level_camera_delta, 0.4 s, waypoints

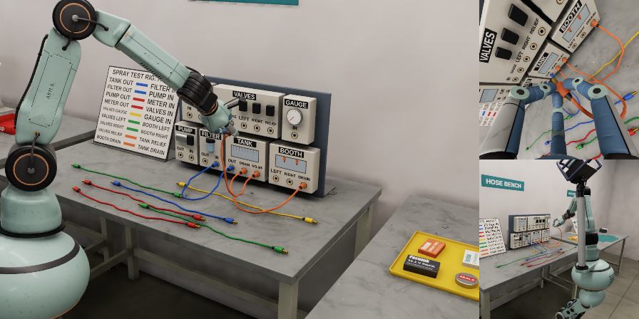R -29 475 1545, 36 66 66, -25 75 -61, 10, tips 0 -13 145, 18 5 147, -8 2 143. Base. Camera 748, 0 35 94, 100 -1 0

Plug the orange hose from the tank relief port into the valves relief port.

R577507567508510498490t500500501i484496493m516498491 B500500500
